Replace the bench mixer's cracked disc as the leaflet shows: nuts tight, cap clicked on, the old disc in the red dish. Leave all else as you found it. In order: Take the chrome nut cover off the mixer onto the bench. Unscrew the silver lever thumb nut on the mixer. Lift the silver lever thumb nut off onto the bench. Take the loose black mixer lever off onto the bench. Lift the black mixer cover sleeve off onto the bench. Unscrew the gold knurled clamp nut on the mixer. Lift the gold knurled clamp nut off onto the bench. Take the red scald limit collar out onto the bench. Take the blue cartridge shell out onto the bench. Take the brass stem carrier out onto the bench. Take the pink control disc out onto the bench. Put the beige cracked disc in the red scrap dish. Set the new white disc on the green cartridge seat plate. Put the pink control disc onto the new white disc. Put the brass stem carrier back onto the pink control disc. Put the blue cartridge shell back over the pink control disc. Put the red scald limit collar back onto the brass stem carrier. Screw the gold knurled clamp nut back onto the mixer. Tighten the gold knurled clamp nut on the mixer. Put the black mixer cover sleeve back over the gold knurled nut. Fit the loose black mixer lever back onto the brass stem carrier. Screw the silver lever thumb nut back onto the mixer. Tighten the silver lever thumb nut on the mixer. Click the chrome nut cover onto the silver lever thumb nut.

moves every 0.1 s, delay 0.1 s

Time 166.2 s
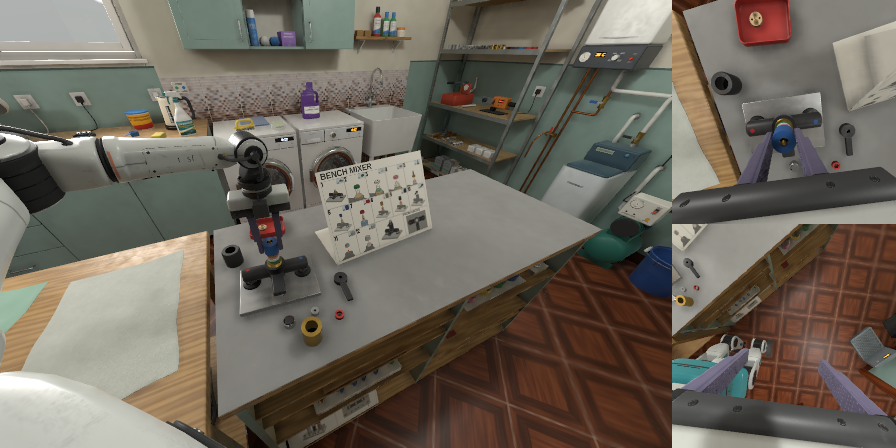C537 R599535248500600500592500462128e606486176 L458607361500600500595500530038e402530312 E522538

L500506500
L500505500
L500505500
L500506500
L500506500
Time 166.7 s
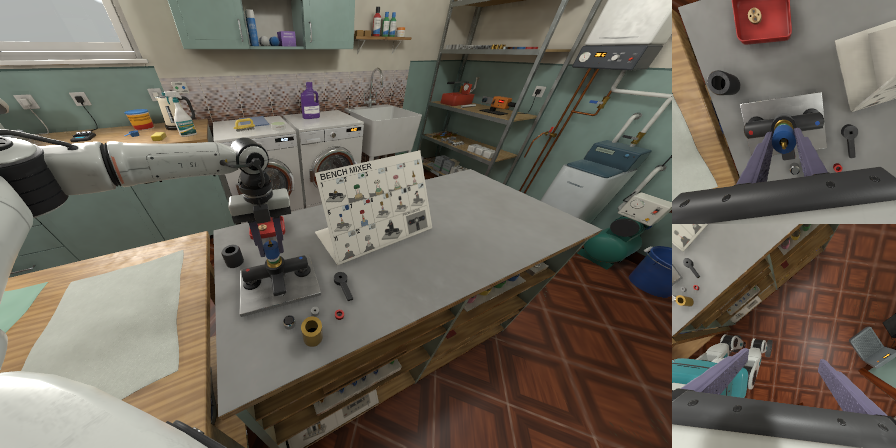C537 R599535248500600500592500462128e606486176 L458610361500600500595500530038e402531313 E522538

L500506500
L500505500
L500505500
L500505500
L500506500
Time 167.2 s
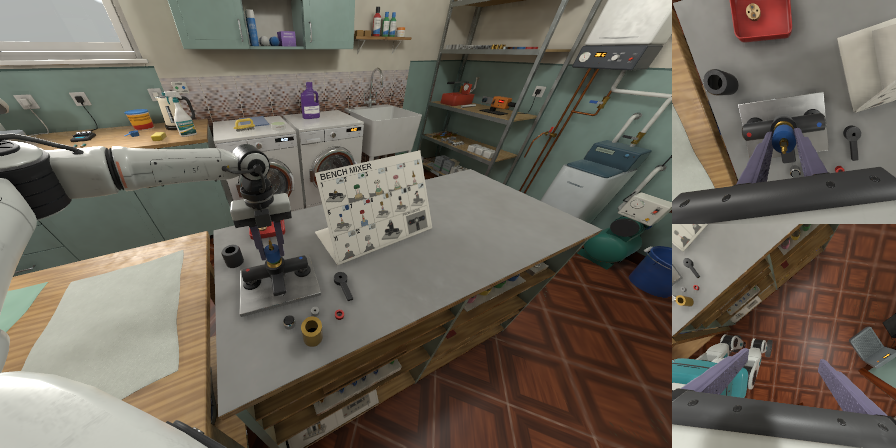C537 R599535248500600500592500462128e606486176 L458613361500600500595500530038e402532313 E522538

L500505500
hold
L500501500
hold
hold
L500501500500500500516
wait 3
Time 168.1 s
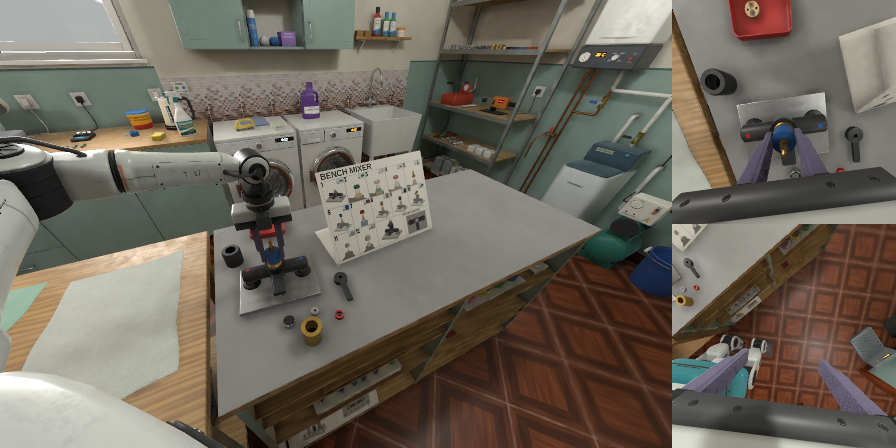C537 R599535249500600500592500462128e606486176 L458615361500600500595500530038e402533313 E522538

hold
hold
L500496500
L500486500
L501474500500500500485
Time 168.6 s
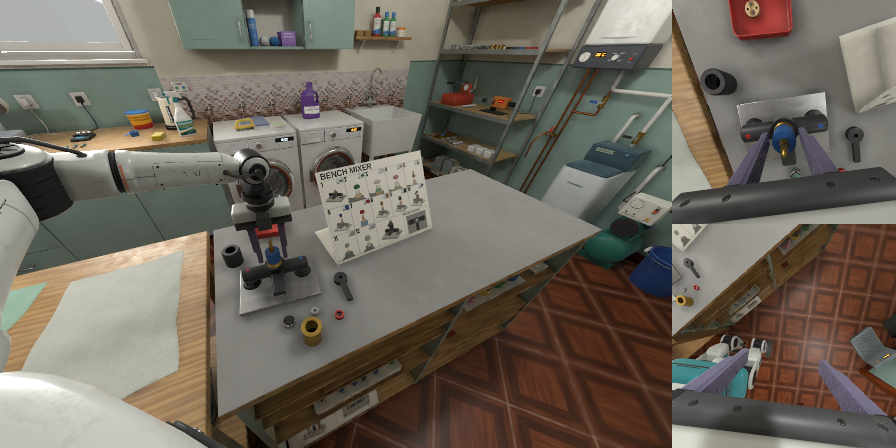C537 R599535248500600500592500462128e606486176 L458614361500600500595500530054e402532313 E522538

L504462498e499485497
L511458493e503483499
L523465485e508485502
L534479478e514488506
L541495474e520492510
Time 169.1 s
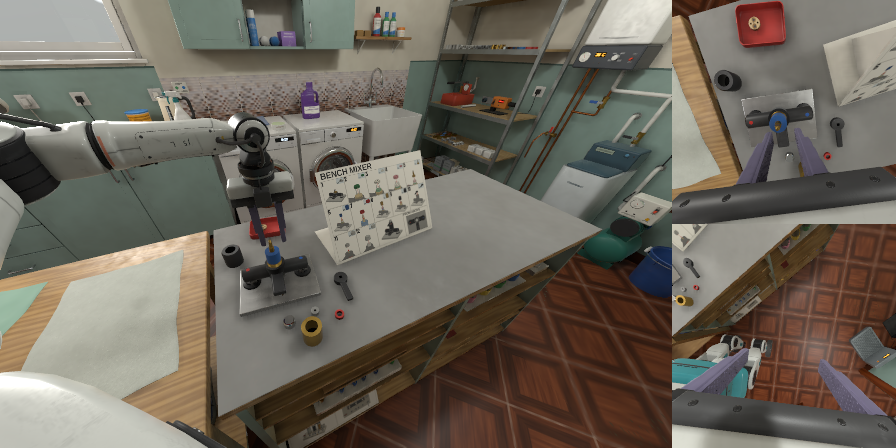C537 R599535249500600500592500462128e606486176 L466595356500600501595500531039e405524313 E522538

L544509472e523497512
L543519473e524500512
L541525474
L538530476
L535535478
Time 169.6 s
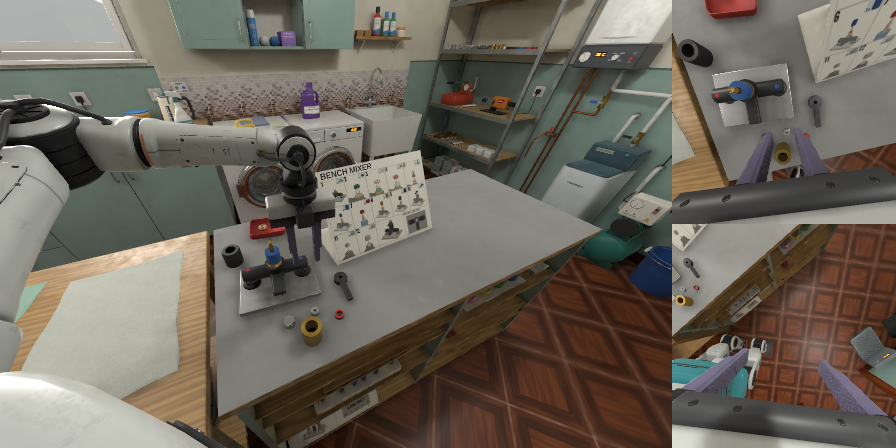C537 R599535248500600500592500462128e606486176 L489603341499600500595501531039e420525320 E522538

L531540480
L526543483
L520545487
L514541492e517516504
L507531496
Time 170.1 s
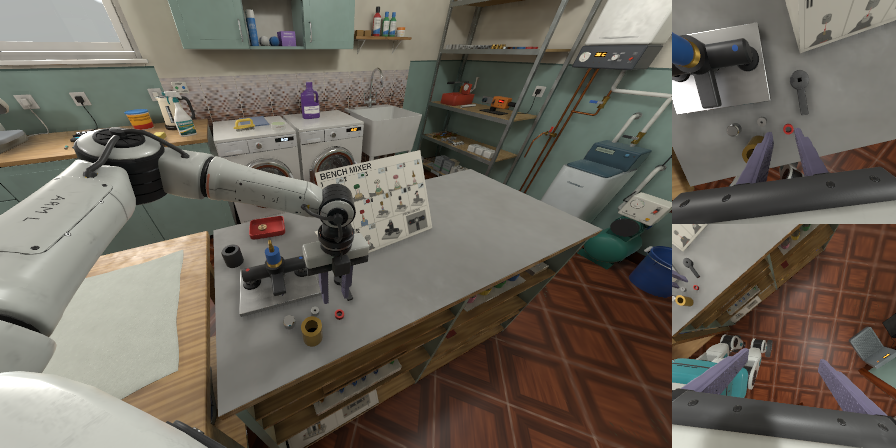C537 R599535249500600500592500462128e606487176 L503626332499600500595501530039e434535325 E522538

L502519499
hold
L500502500
hold
hold
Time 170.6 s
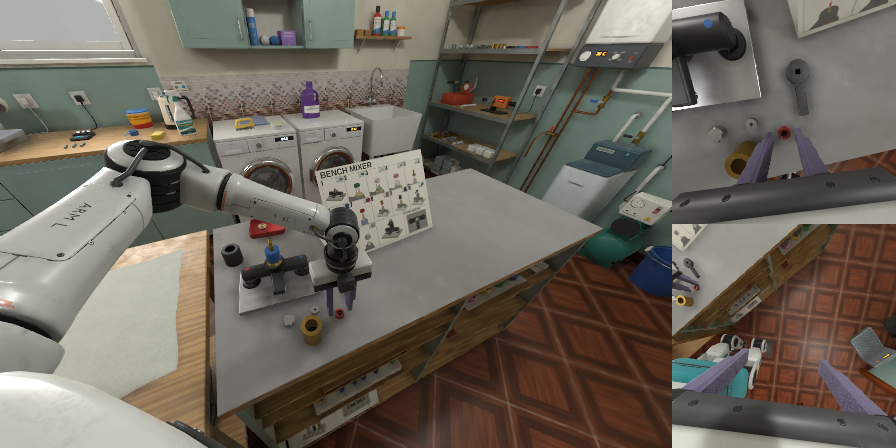C537 R599534249500600500592500462128e606486176 L504632331500600500595500531039e435536325 E522538

L500505500
L500511500
L500513499
L500511500
hold
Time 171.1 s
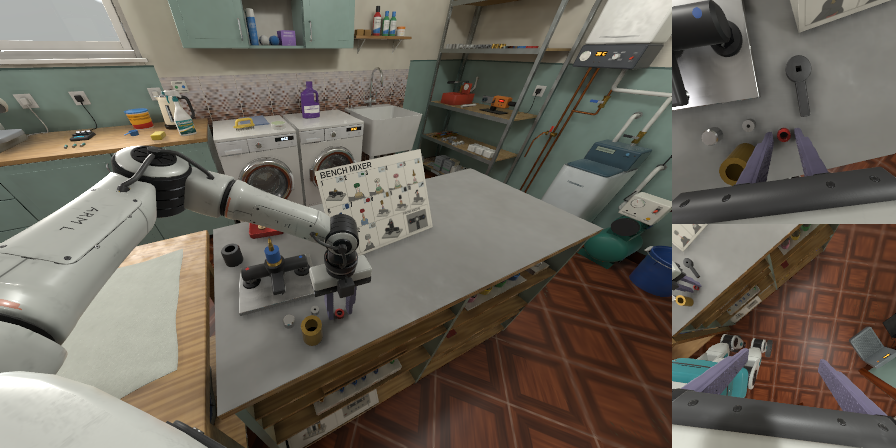C537 R599534249500600500592500462128e606486176 L504637331500600500595500530039e436539325 E522538

L500502500
L500500500500500500481
hold
hold
hold
hold
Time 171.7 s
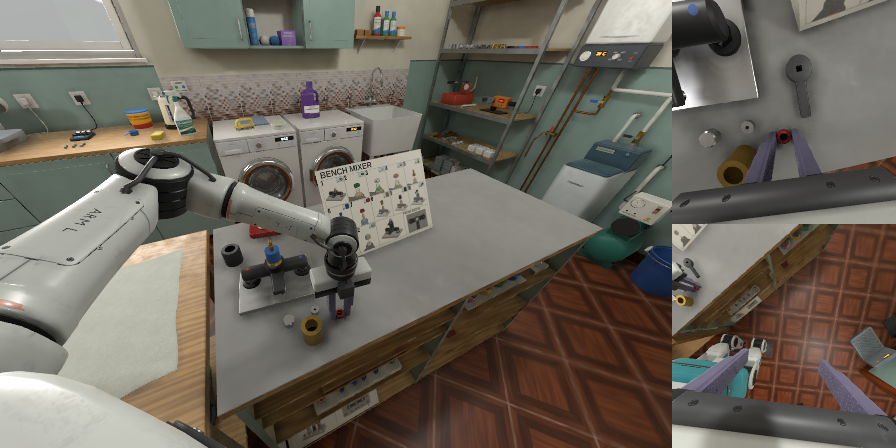C537 R599534249500600500592500462128e606486176 L504637331500600500595500530024e436539325 E522538

hold
hold
L500500500500500500495
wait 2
L499491500
L498481501
L492470505
L486463509
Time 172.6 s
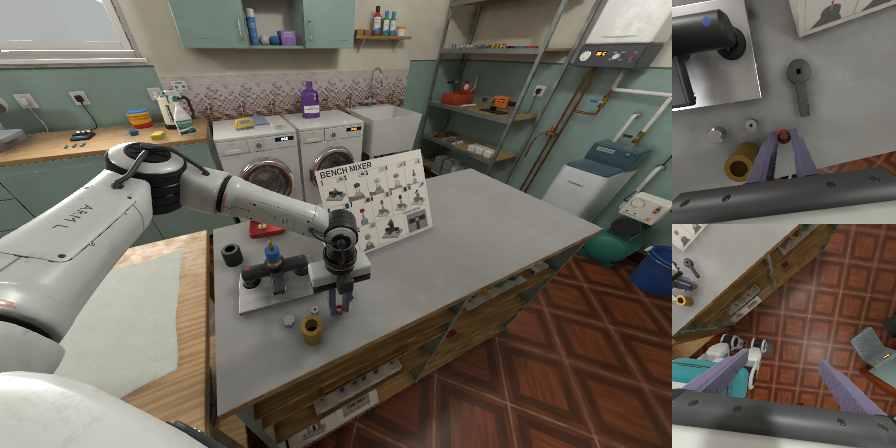C537 R599534249500600500592500462128e606486176 L503630332500600500595500530024e433535325 E522538

L479461513
L474463516
L471465519
L469467520e473486489
L467469521e474486488
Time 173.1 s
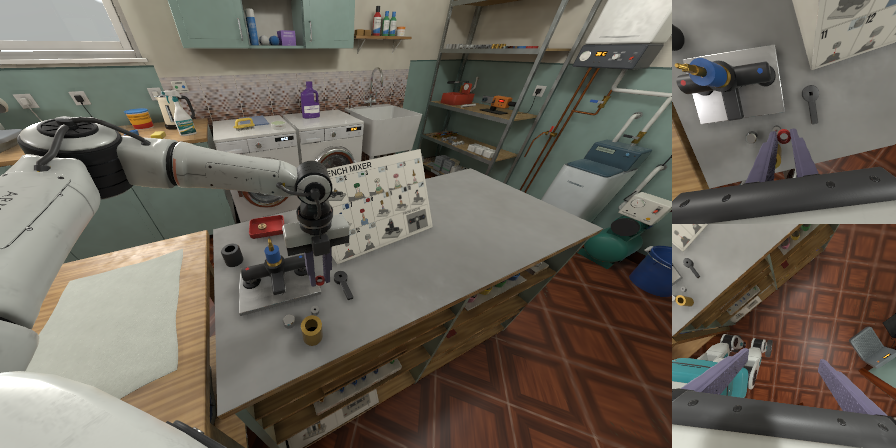C537 R599534249500600500592500462128e606486176 L489609341501600500595499530024e418526320 E522538

L466471522
L465474523
L464476523
L463479523
L464483523
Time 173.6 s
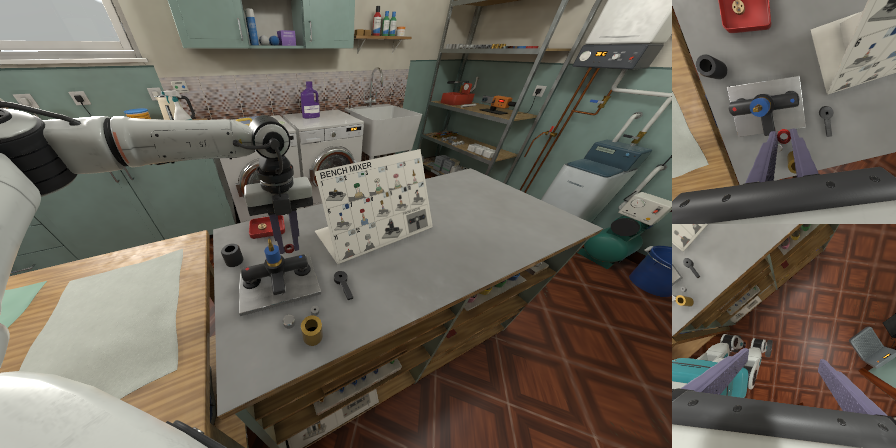C537 R599534249500600500592500462128e606486176 L469595354500600500595500530024e405524313 E522538

L469493520
L476502516
L487510509
L496513503
L499509500
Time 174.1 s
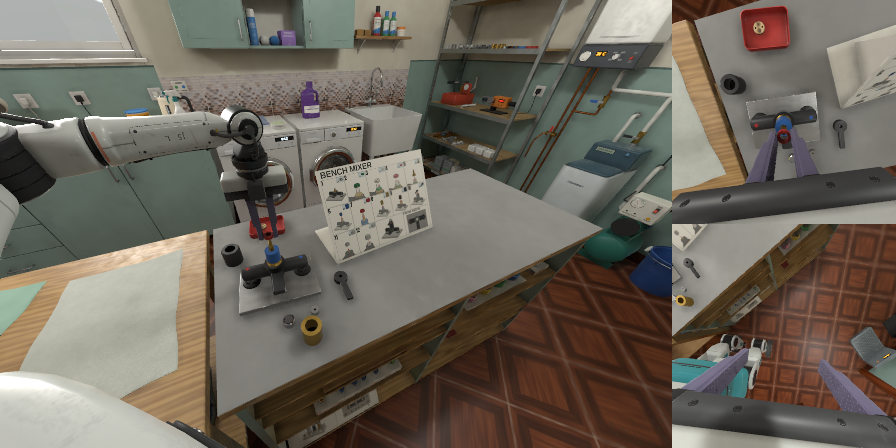C537 R599534249500600500592500462128e606486176 L458597361500600500595500530024e402526312 E522538

L500503500
hold
hold
L500501500
L500502500
L500504500
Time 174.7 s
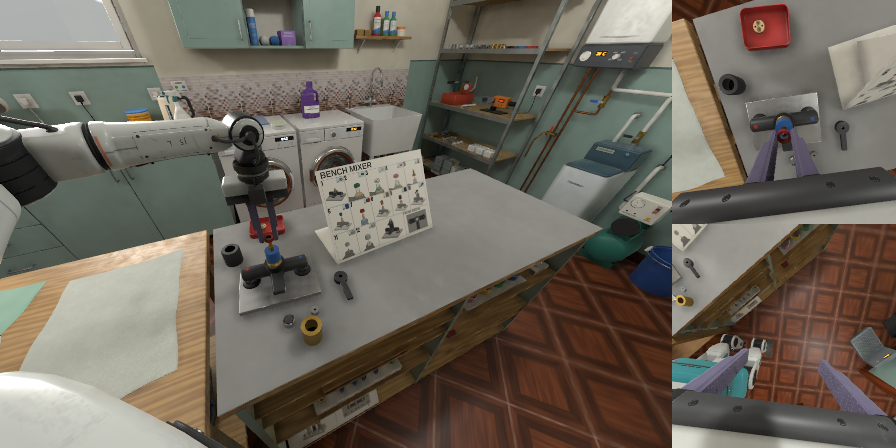C537 R599534249500600500592500462128e606486176 L458598361500600500595500530024e402527312 E522538

L500505500
L500506500
L500506500
L500505500e501497500
L500505500e501497500
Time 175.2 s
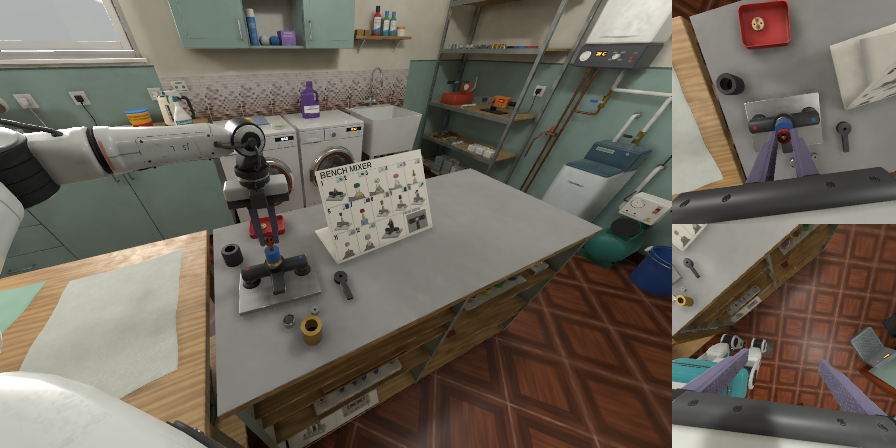C537 R599534249500600500592500462128e606486176 L458601361500600500595500530024e402527312 E522538

L501505500
L500506500
L500506500
L500506500
L500505500
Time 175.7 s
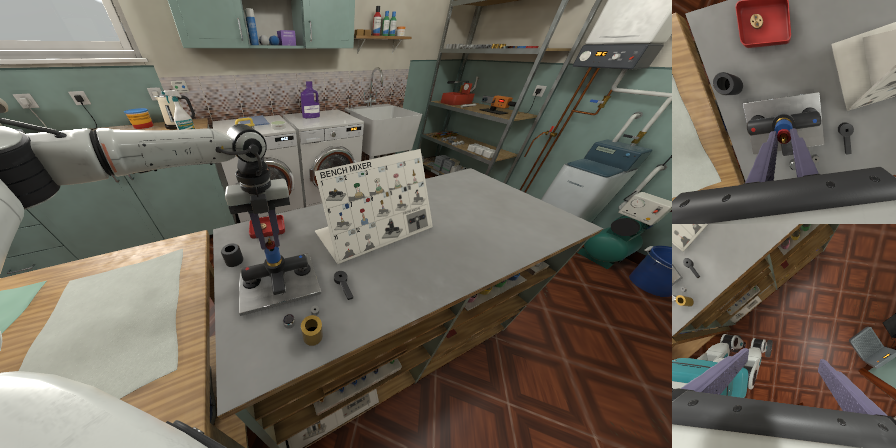C537 R599534249500600500592500462128e606486176 L458604361500600500595500530024e402527312 E522538

L500505500
L500506500
L500505500
L500503500
hold
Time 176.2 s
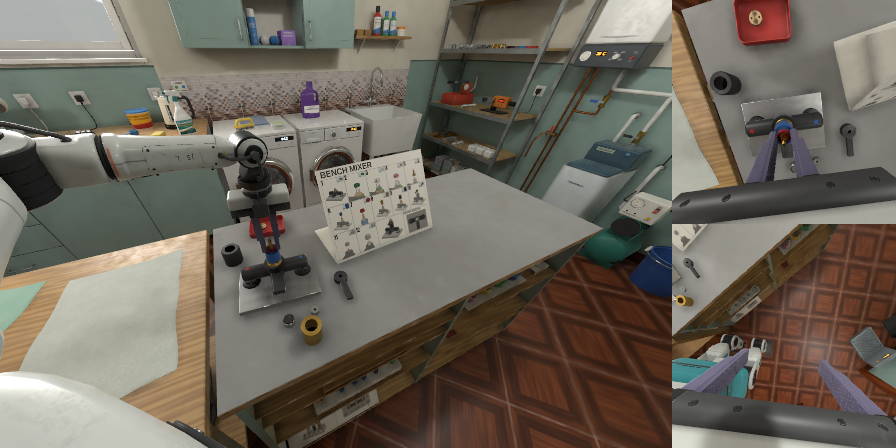C537 R599534249500600500592500462128e606486176 L458606361500600500595500530024e402528312 E522538

hold
L500501500500500500515
hold
hold
hold
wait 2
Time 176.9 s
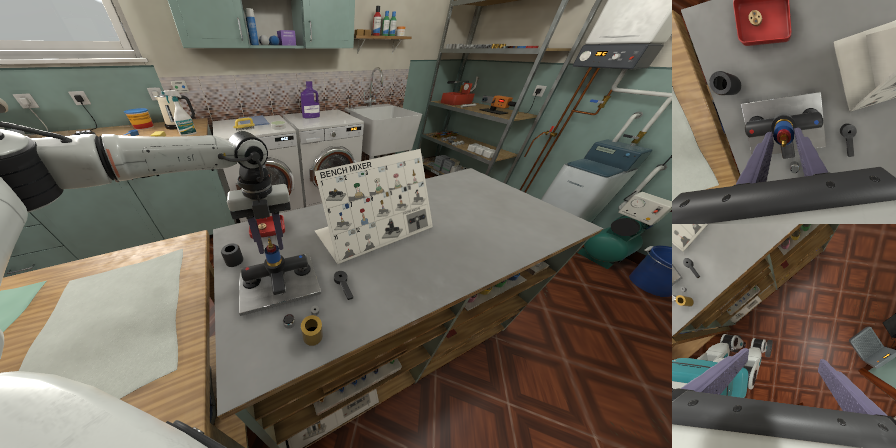C537 R599534249500600500592500462128e606486176 L458607361500600500595500530039e402528312 E522538

L500495500500497500524
L500485500500491500500
L502476498500477500500
L504471495500460500500
L508474488500449500500
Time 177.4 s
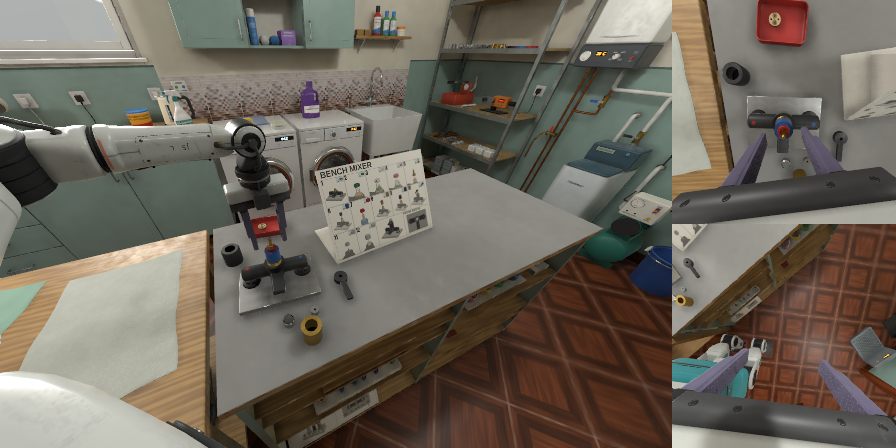C537 R599534249500600500592500462128e606486176 L459597360500600500579500562063e402526311 E522538

L513481480500445500500e500488497
L518490474500445500500e501489498
L521499471500447500500e502494500
L521507470500447500500e503496501
L521513470500447500500e505495502
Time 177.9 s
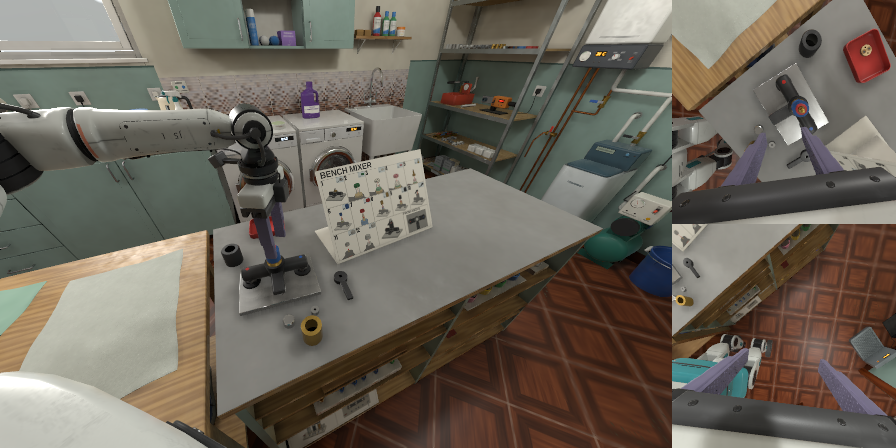C537 R599534249500600500592500462128e606486176 L469594346499600501488499599063e402521311 E522538

L520516470500447499500
L519518471500447499500
L518521472499447499500
L518523473499448500500e514499508
L518524475500448500500e517498509
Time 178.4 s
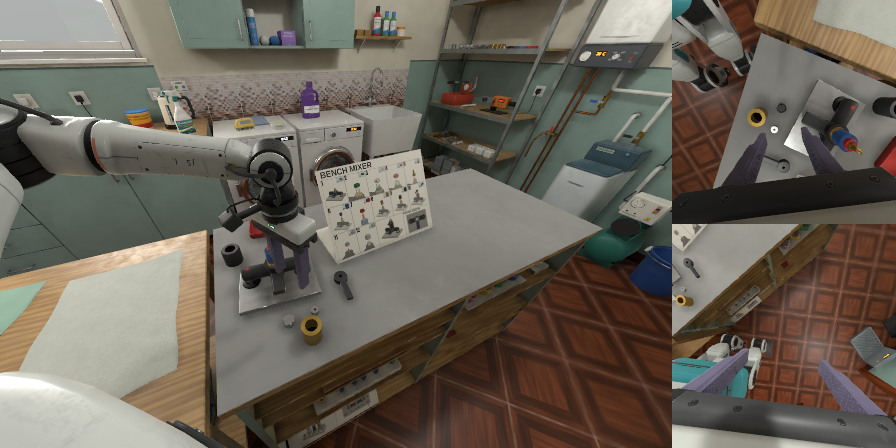C537 R599534248500600500592500462128e606486176 L479604330500600500410500544063e408520314 E522538

L517526476500447500500e517501509
L515527477500447499500e518505509
L513526481500446499500e516505508
L510524486500445500500
L506519492500445500500
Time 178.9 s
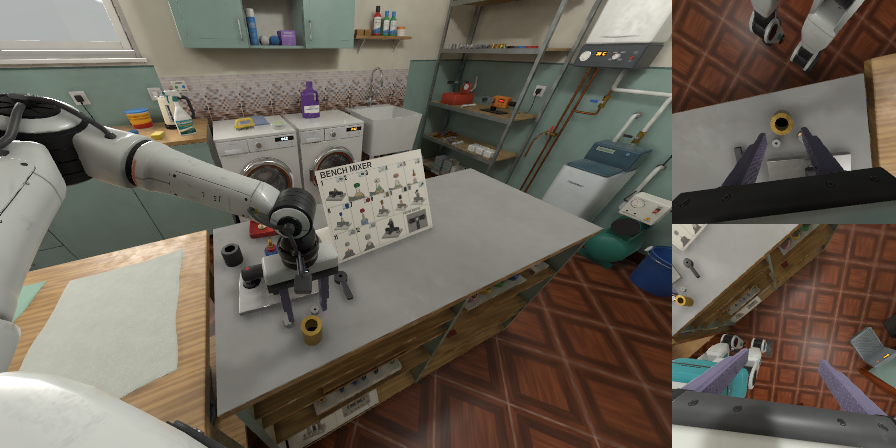C537 R599534249500600500592500462128e606486176 L487618319500600500416500446063e418522319 E522538

L503514495500448500500
L501507498500468499500
L500502500500489500500
hold
hold
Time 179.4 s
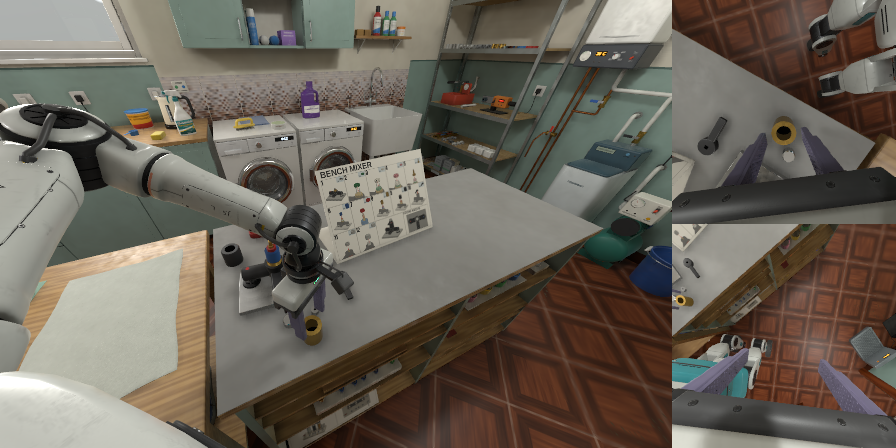C537 R599534249500600500592500462128e605486176 L488622317500600500452500412063e419524320 E522538

L500506500
L500513500e503502502
L500519500
L500521500
L500518500
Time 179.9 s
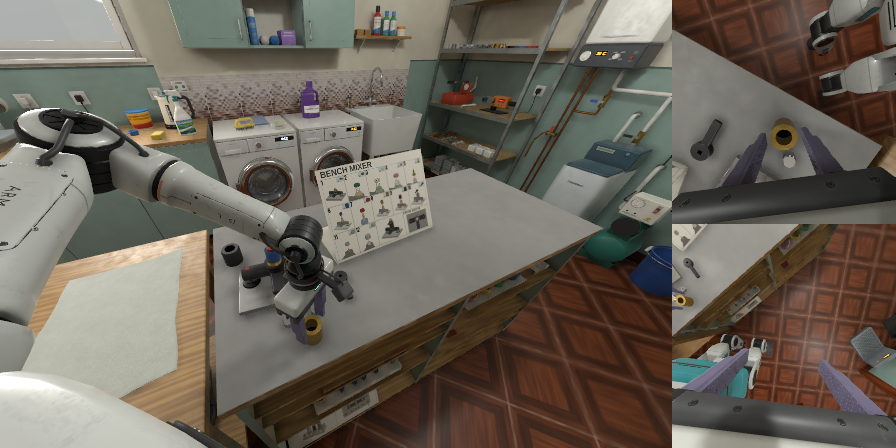C537 R599533249500600500592500462128e605486176 L488629317499600500452499412063e422527321 E522538

L500513500e499512502
L500507500
hold
hold
L500500500500500500474
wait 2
